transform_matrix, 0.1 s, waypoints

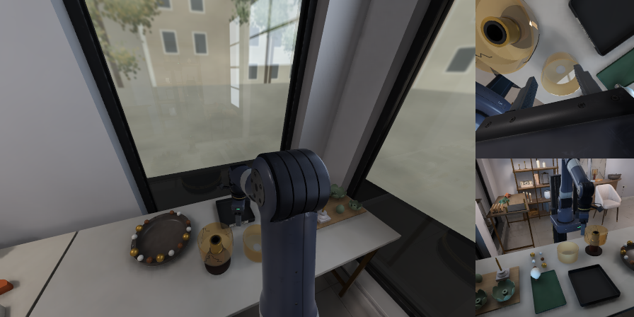R 472 -39 218, 1 -2 -100, 89 -46 2, 66. Base. Camera 27 124 775, 82 -28 -50, -33 -95 0
matrix: 0.456 0.890 0.011 0.472 0.890 -0.455 -0.020 -0.039 -0.013 0.019 -1.000 0.218; gripper: 0.066
base: 0.000 0.000 0.000

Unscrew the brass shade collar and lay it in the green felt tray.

matrix: 0.631 0.776 0.010 0.457 0.776 -0.631 -0.014 0.012 -0.005 0.017 -1.000 0.219
base: 0.000 -0.001 0.000
